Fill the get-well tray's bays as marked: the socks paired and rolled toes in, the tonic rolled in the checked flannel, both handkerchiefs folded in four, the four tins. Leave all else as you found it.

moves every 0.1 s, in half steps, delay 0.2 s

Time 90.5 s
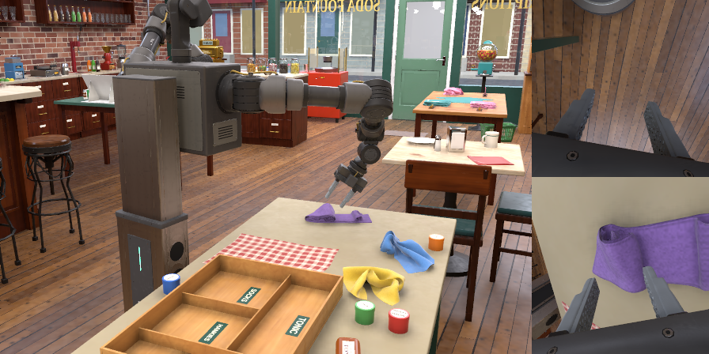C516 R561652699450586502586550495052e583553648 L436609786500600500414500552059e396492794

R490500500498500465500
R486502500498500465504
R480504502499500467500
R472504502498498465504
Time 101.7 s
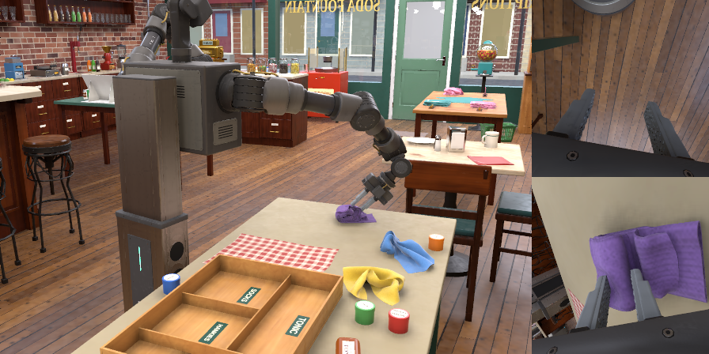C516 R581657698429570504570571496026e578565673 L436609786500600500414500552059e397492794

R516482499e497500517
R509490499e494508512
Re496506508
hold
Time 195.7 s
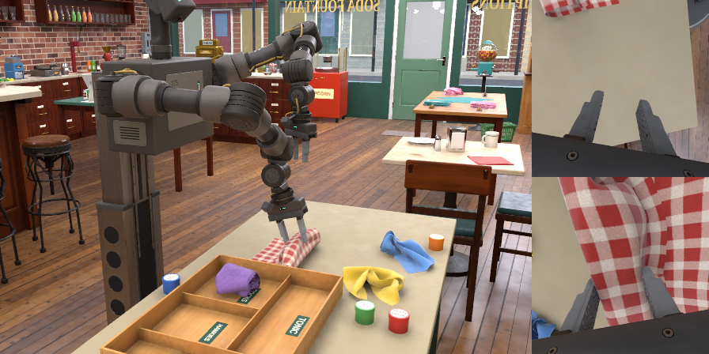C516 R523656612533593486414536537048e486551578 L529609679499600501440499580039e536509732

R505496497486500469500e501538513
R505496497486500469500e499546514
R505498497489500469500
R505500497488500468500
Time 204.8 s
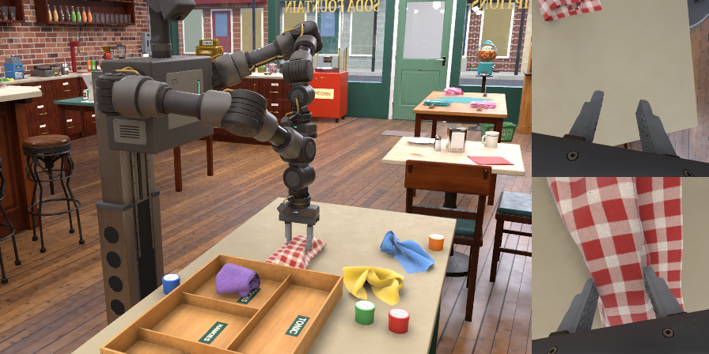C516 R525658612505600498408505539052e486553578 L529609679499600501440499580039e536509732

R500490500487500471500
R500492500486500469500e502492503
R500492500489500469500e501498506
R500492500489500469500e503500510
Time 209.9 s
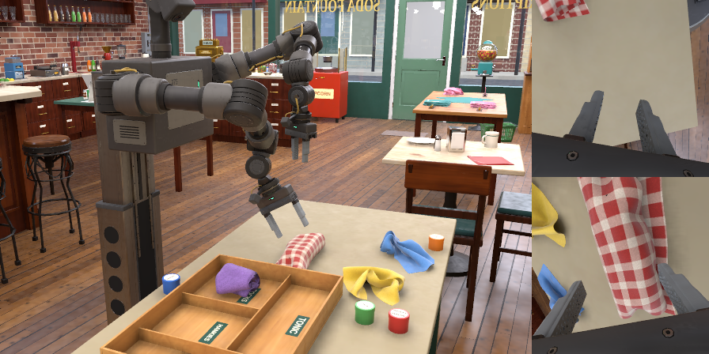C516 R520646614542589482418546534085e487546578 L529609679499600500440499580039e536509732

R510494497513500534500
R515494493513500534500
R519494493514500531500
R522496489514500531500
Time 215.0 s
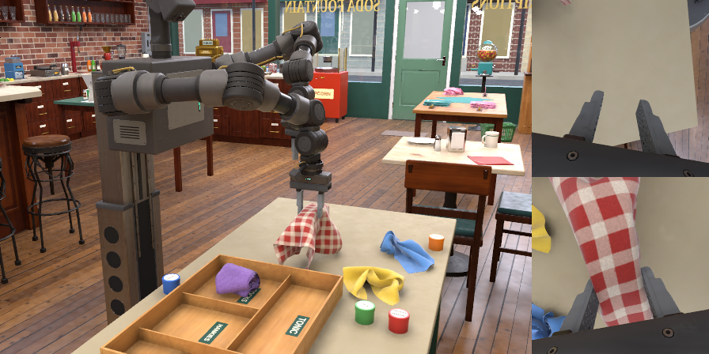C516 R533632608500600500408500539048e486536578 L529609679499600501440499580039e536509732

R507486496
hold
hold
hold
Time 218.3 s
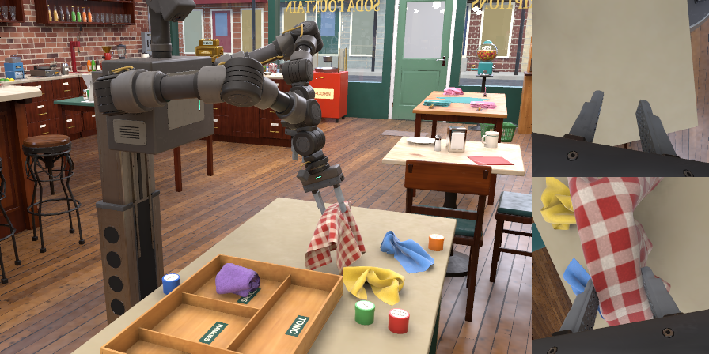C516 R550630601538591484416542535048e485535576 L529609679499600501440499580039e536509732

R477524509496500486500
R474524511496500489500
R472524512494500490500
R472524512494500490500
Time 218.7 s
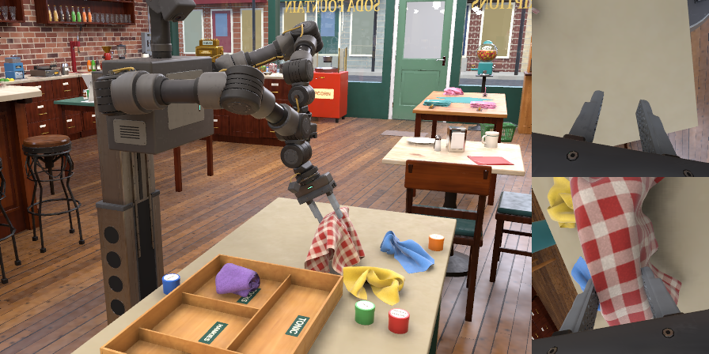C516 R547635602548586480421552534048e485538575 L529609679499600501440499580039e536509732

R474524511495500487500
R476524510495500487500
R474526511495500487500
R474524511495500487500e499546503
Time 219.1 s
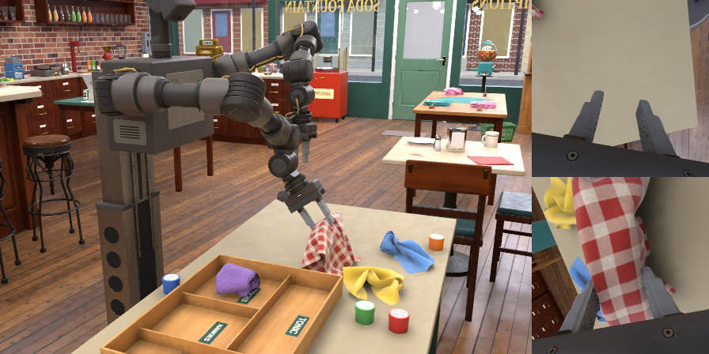C516 R542641604555580477426560531048e486543576 L529609679499600500440499580039e536509732

R474524511495500487500
R473524509495500487500
R474524511493500485500
R474522511492500484500
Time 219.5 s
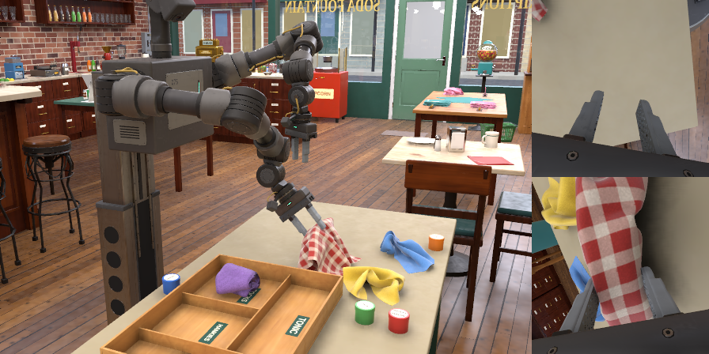C516 R536647607563573474432568529048e486553578 L529609679499600501440499580039e536509732

R474522511492500484500
R472522512493500485500
R473520509495502487500
R471520510495502487500e496556535
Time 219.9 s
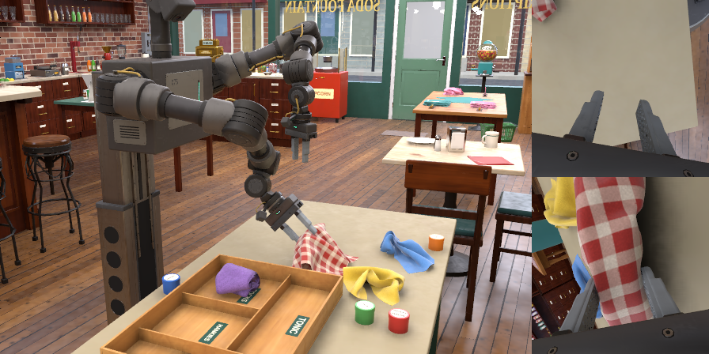C516 R530652609570565471440576525048e487563584 L529609679499600500439499580039e536509732

R471520513496500489500e498544548
R475516513495500491500e507522561
R484508508497500495500e511498561
R492502502498500497500e509492539
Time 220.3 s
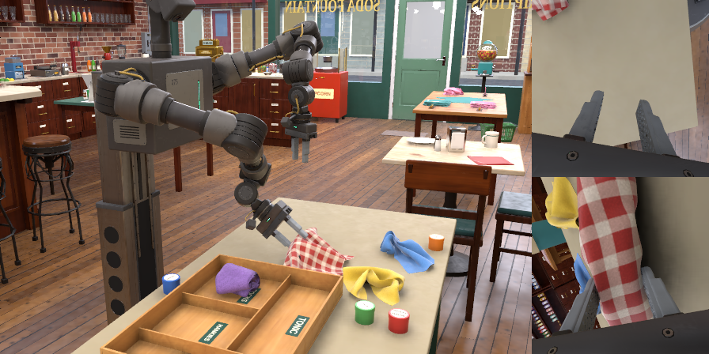C516 R525656611575559469446581523048e487571593 L529609679499600501440499580039e536509732

hold
hold
hold
hold
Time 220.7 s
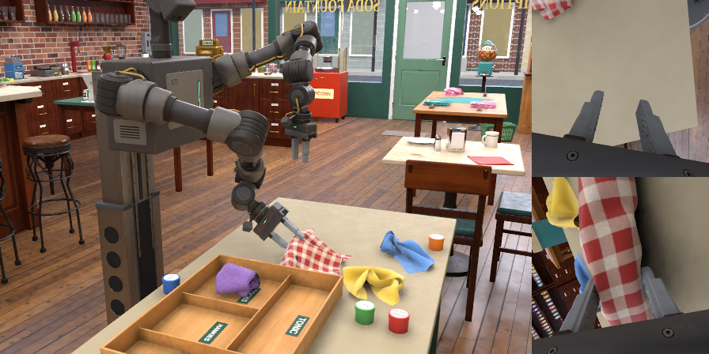C516 R524657612575558469447582523048e488570597 L529609679499600501440499580039e536509732

hold
R503496501499500498508
R506494499500500500517
R510490497
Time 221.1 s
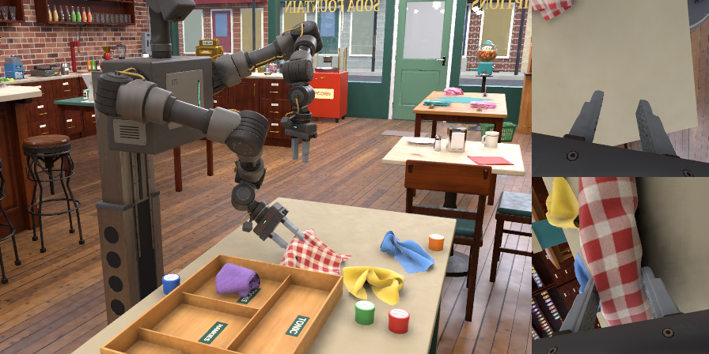C516 R524657612575558468447582523048e488570597 L529609679499600500440499580039e536509732

R509490495500500500519
R507486496
R505484497
R497484502e507482515
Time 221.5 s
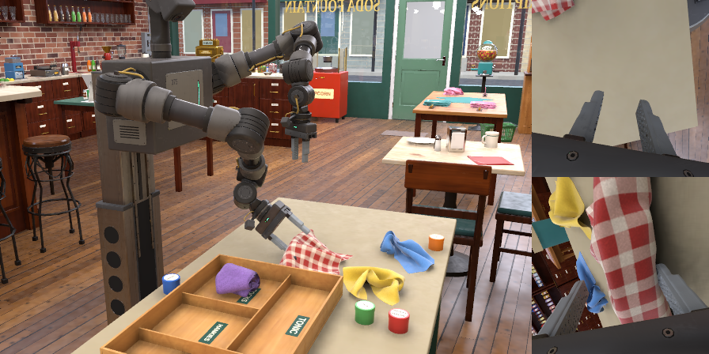C516 R526655611575558468447582522081e488568596 L529609679499600501440499580039e536509732

R489488504501500502500e509476527
R484488508502500503500e508474533
R481490507501502506500e509472530
R481490507501500506500e505474527
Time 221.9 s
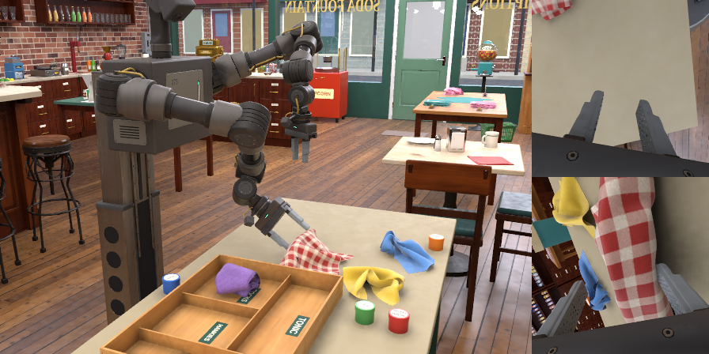C516 R525652612575558469446581523081e489564599 L529609679499600501440499580039e536509732

R481490507501500506500e504478519
R484492505503500505500e502484508
R490494503
R494498501
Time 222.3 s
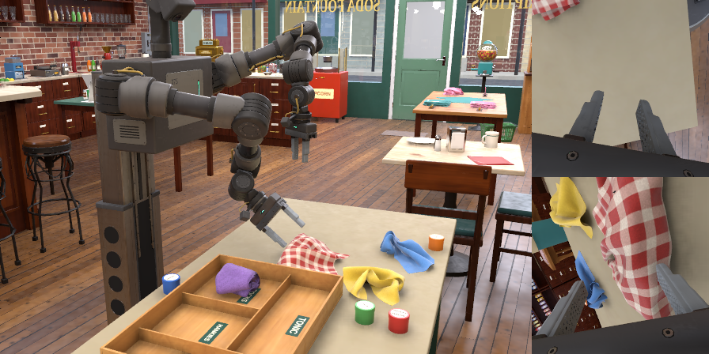C516 R520650613572562470443578524081e491558604 L529609679499600501440499580039e536509732

R498498501499500503500
hold
hold
hold
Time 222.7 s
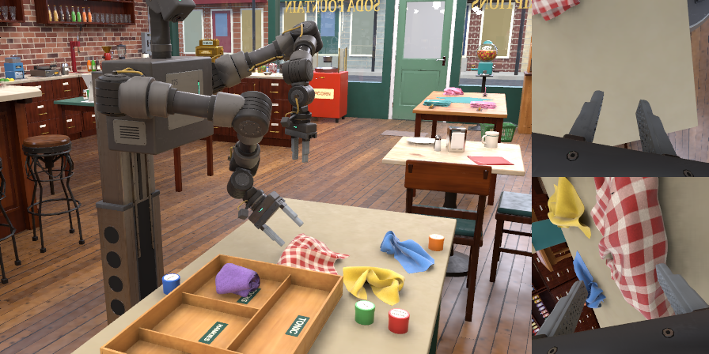C516 R520650614571563470442577525081e491558604 L529609679500600500440499580039e536509732

R497498499503502505500
R496494500507502515500
R496492500510500524500
R495490503513498529503
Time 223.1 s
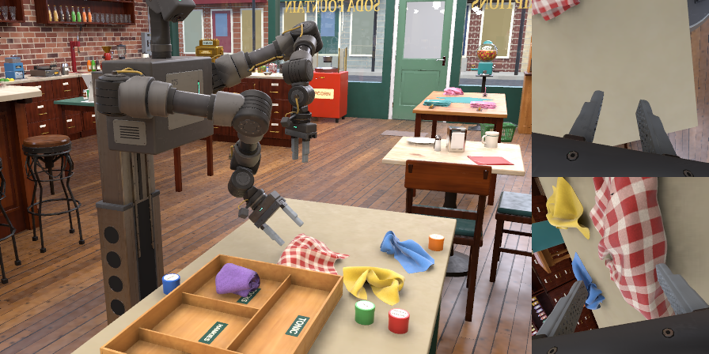C516 R520649613569565470440576526081e491557603 L529609679499600500440499580039e536509732

R493490504515498533500e488458418
R493488504515500533500e485476416
R493490504513500534500
R495492503513500534500
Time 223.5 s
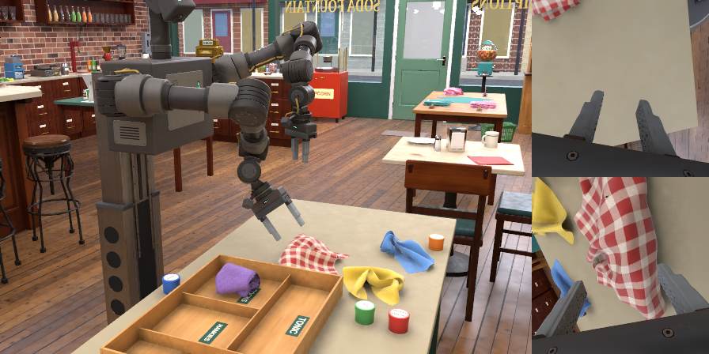C516 R518647614552583478424556533084e489547585 L529609679499600501440499580039e536510732

R498496501515498533500
R503492498515500533500
R509494495515500533500
R515494493513500534500
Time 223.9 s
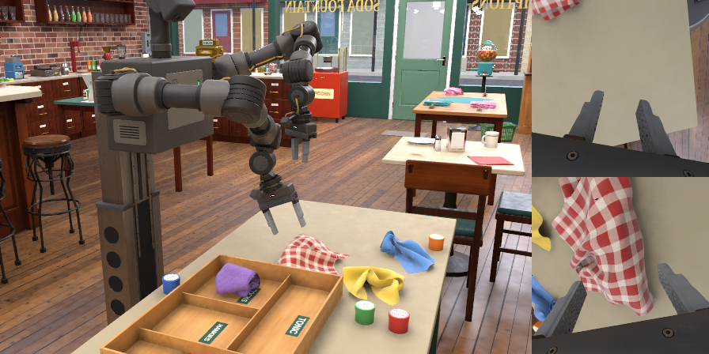C516 R518646614534593486414537536084e486545577 L529609679499600500439499580039e536509732

R521494492513500534500
R524494493514500531500
R519496493512500523500
R513498495508500516500
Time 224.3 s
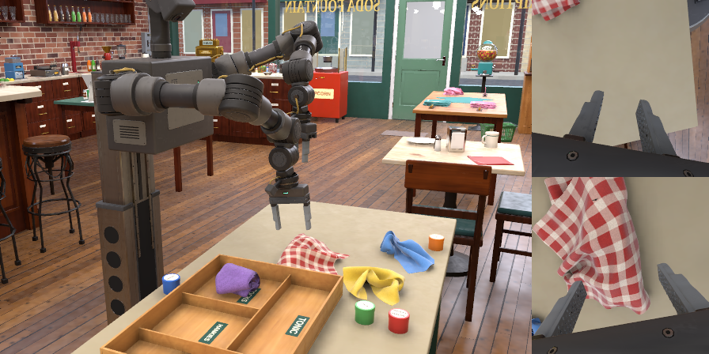C516 R521645613511599495409512539084e485543574 L529609679500600501440499580039e536509732

R507498496503500510500
hold
hold
hold
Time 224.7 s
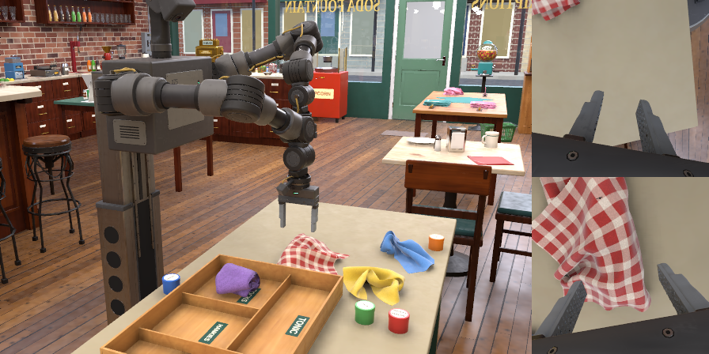C516 R524644612500600500408500539084e486544575 L529609679499600501440499580039e536509732

R498510501
R497522502
R497536502
R497544499
R499548498e501528509
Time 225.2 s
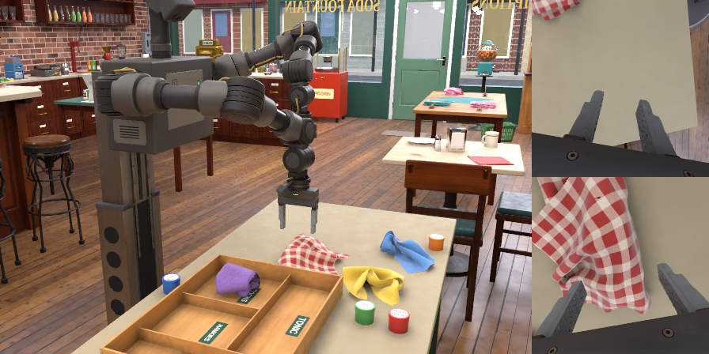C516 R523647612500600500408500539084e486547576 L529609679499600501440499580039e536509732

R500546500
R501536502
R498524501
R500512500
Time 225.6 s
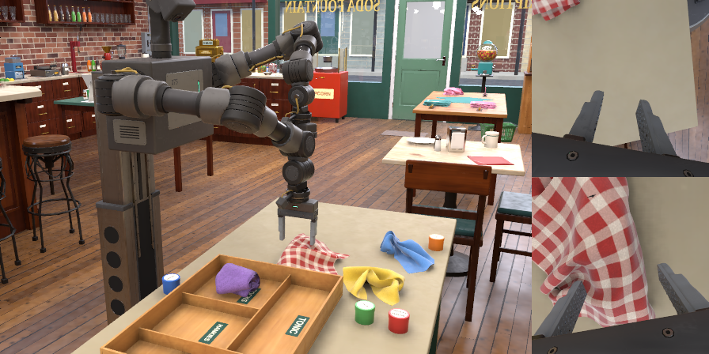C516 R523657612500600500408500539084e486553578 L529609679499600501440499580039e536509732

hold
hold
hold
R500500500500500500460
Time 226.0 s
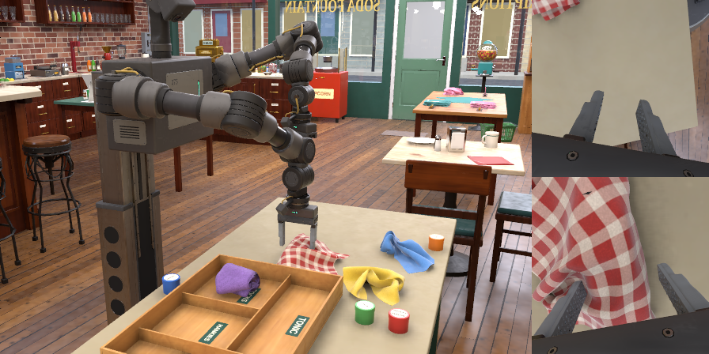C516 R523659612500600500408500539084e486554578 L529609679499600500440499580039e536509732

R500500500500500500460
R498500501500500500460
hold
R500500500500500500466
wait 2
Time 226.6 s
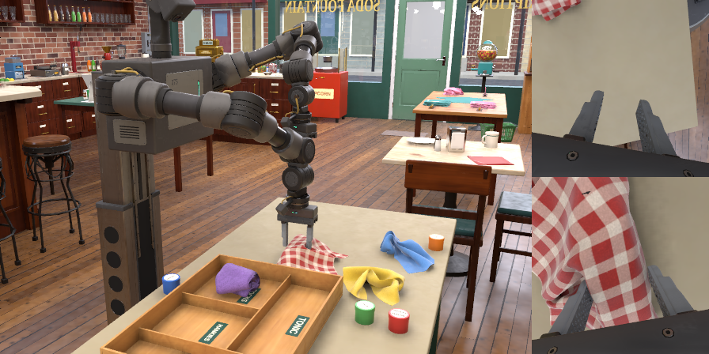C516 R523659612500600500408500539056e486554578 L529609679499600501440499580039e536509732

hold
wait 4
R497496499499500494500
R496494500495500487500
R494490501491500477500
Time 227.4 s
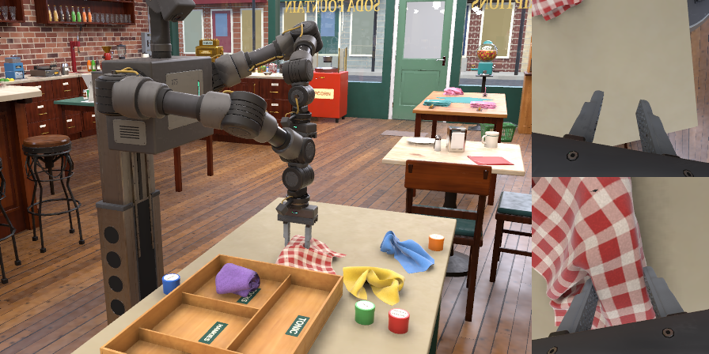C516 R523659612500600500408500539052e486554578 L529609679499600500440499580039e536509732

R493488504488500472500
R493490504487500471500
R495492503487500471500
R494492501489500469500
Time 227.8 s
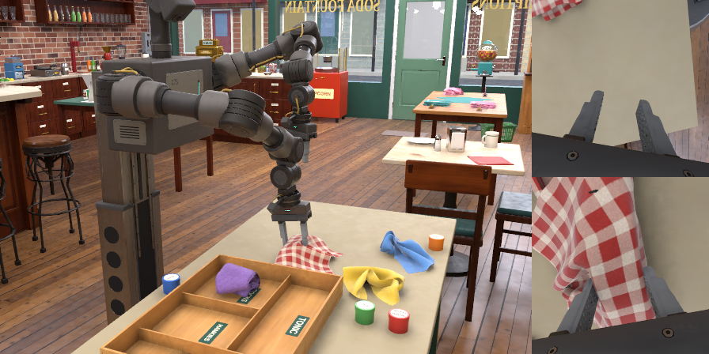C516 R522658613519598492410521538052e485553575 L529609679499600501440499580039e536509732

R492492502487500471500e507500515
R492494502487500471500e509504523
R492494502487500471500e508512533
R490494503487500471500e506526529
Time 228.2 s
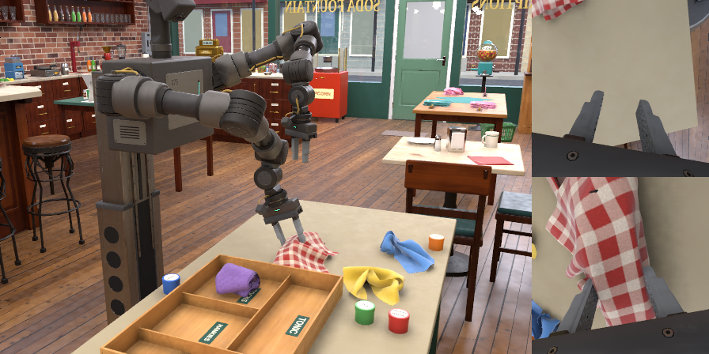C516 R521657613540590483417543535052e486554578 L529609679499600501439499580039e536509732

R490496503487500471500
R492498502487500471500
R492500502487500471500
R491504505486500469500e507548578
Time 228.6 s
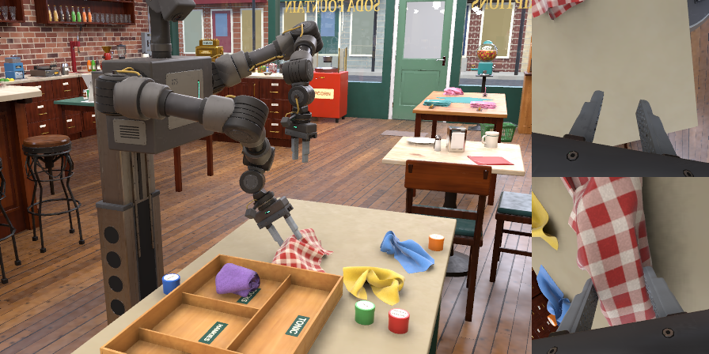C516 R519656614558578476428563530052e487560585 L529609679499600501439499580039e536509732

R490506506487500471500e511530615
R496502505491500477500e510504618
R499500503493502485500e506496592
hold
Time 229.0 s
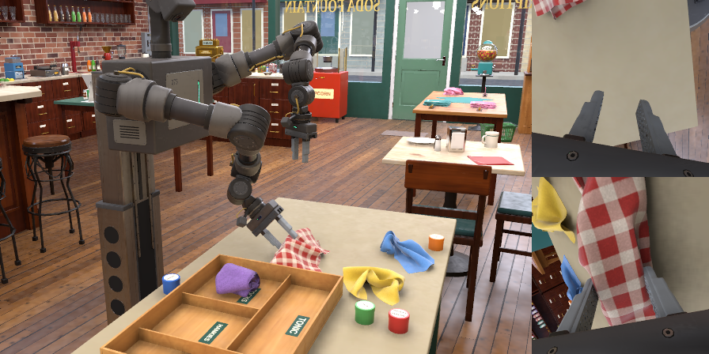C516 R518657615572563471442578524052e489565604 L529609679499600501440499580039e536509732

hold
R500498496
hold
hold
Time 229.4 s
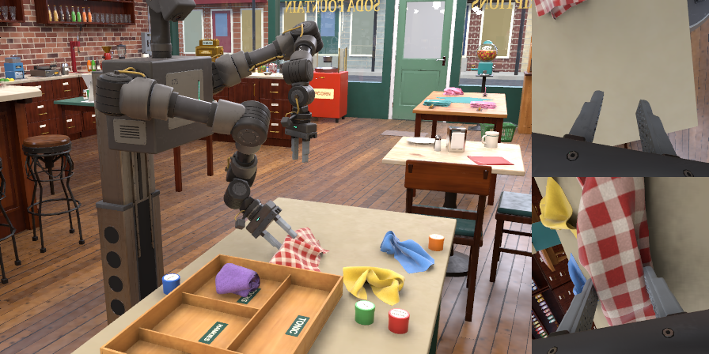C516 R518657615573561469444579524052e490565610 L529609679499600501440499580039e536509732

hold
hold
hold
R502496499
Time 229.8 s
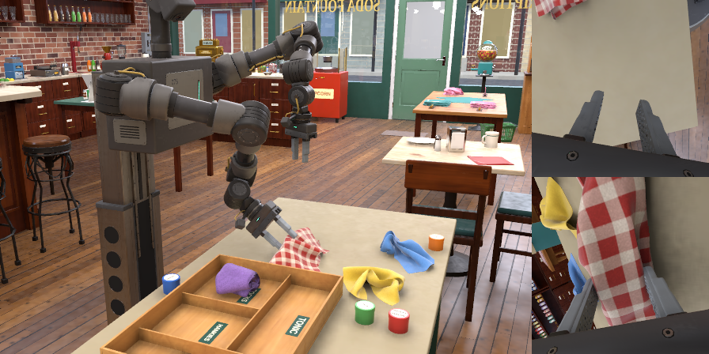C516 R518657615573561469444579524052e490565609 L529609679499600500440499580039e536509732

R505496497499500498511
R508494498e502500485
R508492498499500498528e502502480
R506492499e503496489
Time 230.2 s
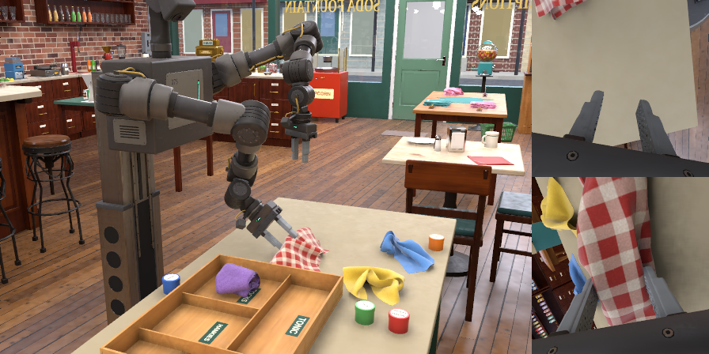C516 R519656614573561469444580524062e490565608 L529609679499600500440499580039e536509732

R503490498502500499506e503490493
R498488501501500502500e505484497
R492486502502500503500e505478501
R487486505501500506500
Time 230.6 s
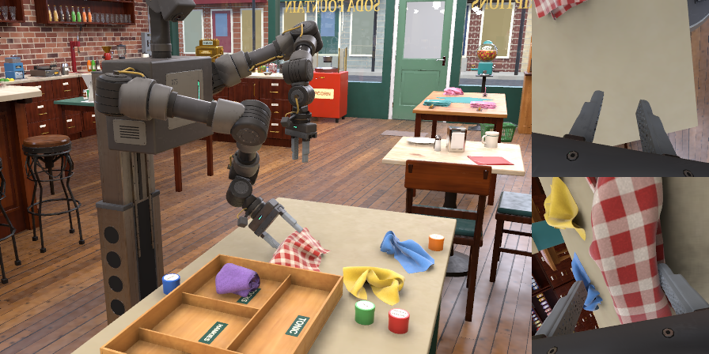C516 R520654614573561469444579524082e490563606 L529609679499600501440499580039e536509732

R484488505503500510500
R483492506504500511500
R484490505505500513500
R485492507504500511500
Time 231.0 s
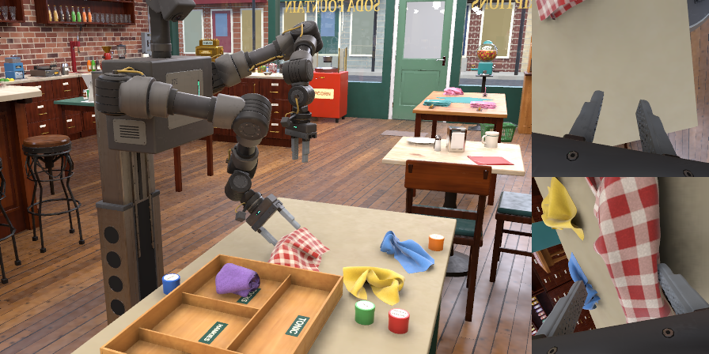C516 R517652615569566471440575526082e491559605 L529609679499600500440499580039e536509732

R491494505505500509500
R495498503
R498498501
hold
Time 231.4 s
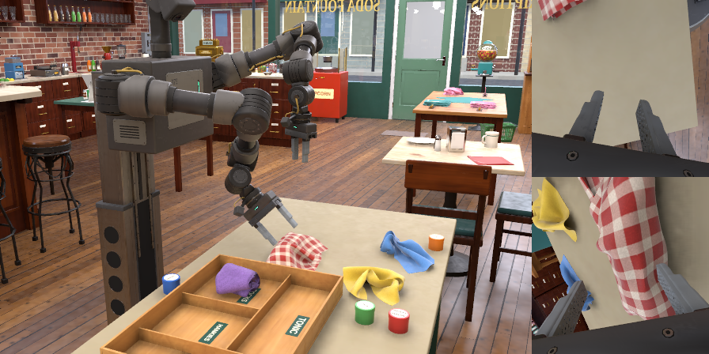C516 R515651616565571473435571528082e491556602 L529609679499600500440499580039e536509732

hold
R499494498502500508497
R497488499505500516492
R496482498510500524500
R494480501513500529488e492446432
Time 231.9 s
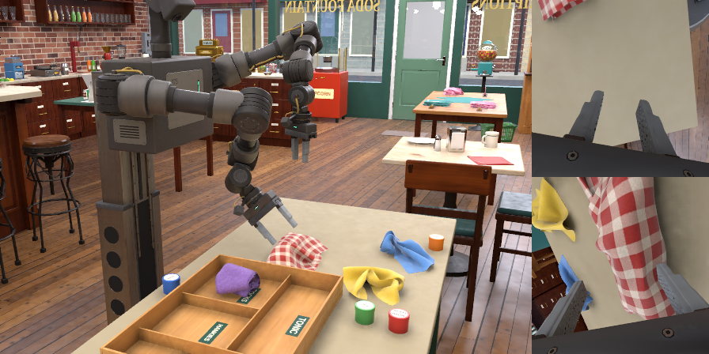C516 R514650616563573473433568529082e491552598 L529609679499600500440499580039e536509732

R497478502515500533500e488446430
R497480502513498534495
R499480491513498534500
R501484478516500535495
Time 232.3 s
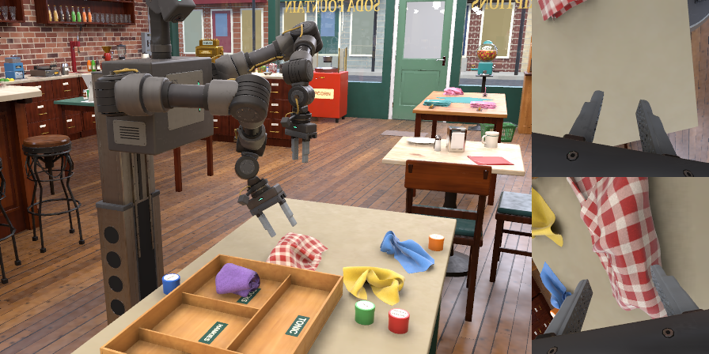C516 R514647616548585479422553534069e489544588 L529609679499600501440499580039e536509732

R507484461515500533500
R509488448514500531497
R512490442511500526500
R512492439511500522497e475486450
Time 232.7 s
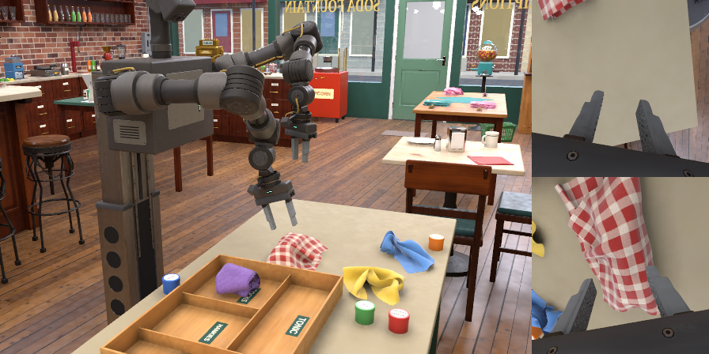C516 R514643612527596489412529537059e485538574 L529609679499600500439499580039e536509732

R511494440510500520500
R512494439507500519500
R514496438506500517500
R514498438505500513497
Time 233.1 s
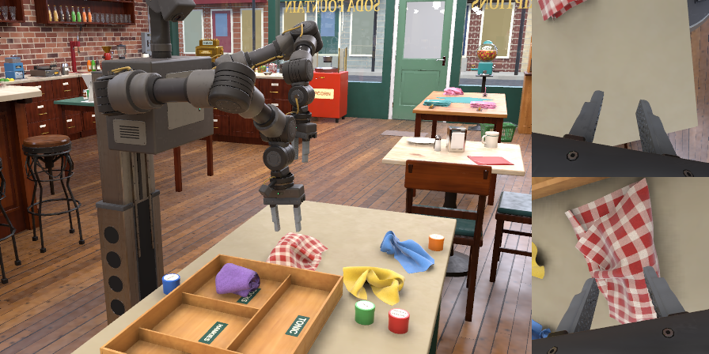C516 R516641598508600497408509539053e479536562 L529609679499600500439499580039e536509732

R511500452503500510500
R507500468504500507500
R502500485
hold
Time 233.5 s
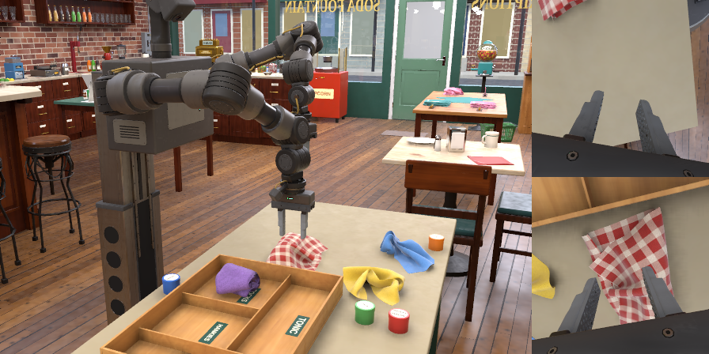C516 R519641587499600501408499539050e477536559 L529609679499600501440499580039e536509732

hold
hold
R500496500 L500496500
R500486500e503482505 L500486500e499486503
R500470500e502466503 L500470500e499470503
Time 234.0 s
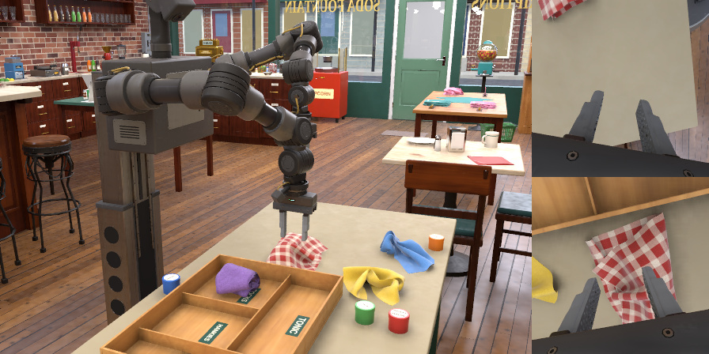C516 R519641586499600502408498539050e477536558 L529609679499600501440499580039e536509732

R500454500e501456502 L498456501e499458503
R498448501e500454500 L498450501e498454504
R498452501e500456500 L498452501e498456504
R500462500e500462500 L500460500e500460500
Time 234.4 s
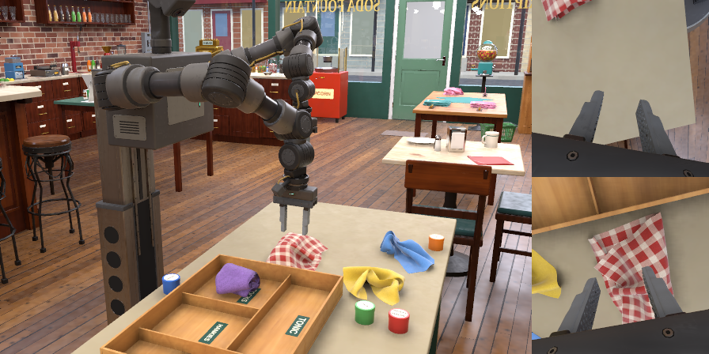C516 R519635586499600502408498539050e477530558 L529603679499600500440499580039e536504732

R500462500e501464502 L500462500e502460499
R500458500e501458502 L502460499e502458499
R500454500e501456502 L500456500e500456500
R500456500e501458502 L498456501e500456500
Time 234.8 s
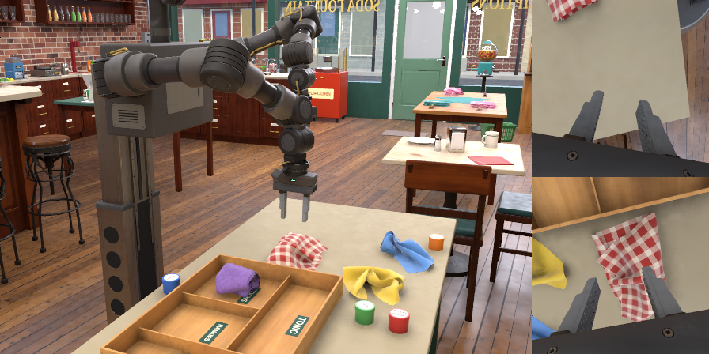C516 R519626586499600502408498539050e477522558 L529594679499600500439499580039e536495733

R498458501e501460502 L497458499e500458500
R500460500e501460502 L499460498e500460500
R500466500e501464502 L500466500e502464499
R500478500e504474502 L500476500e503472498
